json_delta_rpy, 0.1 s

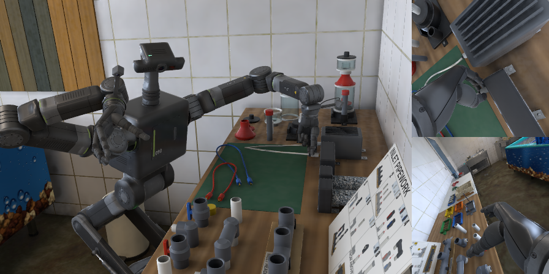R 365 -413 306, 87 -10 -49, -16 -99 -7, 96, tips 15 -12 123, 21 106 124, 4 106 125, -13 107 122, -28 104 102. L 558 314 45, 21 -52 -83, 36 -75 56, 9, tips 15 -34 124, 24 -59 126, 6 -57 125, -10 -42 57, -22 -41 52. Base. Camera 1102 -1052 669, -57 74 -35, 81 58 -7

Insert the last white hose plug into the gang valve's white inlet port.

{"left": {"position": {"x": -3.2, "y": -1.3, "z": -0.4}, "rotation": {"roll": 0.3, "pitch": -0.7, "yaw": -0.5}, "grip": 0.16, "thumb": {"thumb_x": -0.6, "thumb_y": 1.1, "thumb_z": 0.1}, "index": {"index_x": -0.2, "index_y": -1.7, "index_z": -1.0}, "ring": {"ring_x": 0.1, "ring_y": -0.3, "ring_z": -1.7}, "little": {"little_x": 0.1, "little_y": -0.3, "little_z": 1.9}}}
